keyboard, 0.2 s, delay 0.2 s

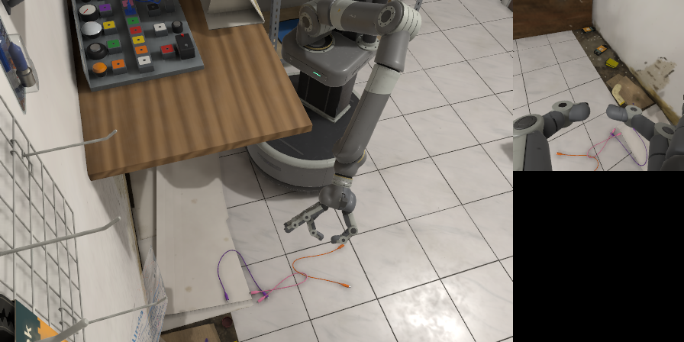R 253 1230 604, -22 64 -74, -97 -8 21, 22, tips 0 -24 158, 30 124 157, 0 21 160, -30 125 157. Base. Camera 1806, 3 82 57, 100 -3 0

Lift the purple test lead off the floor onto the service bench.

> f13
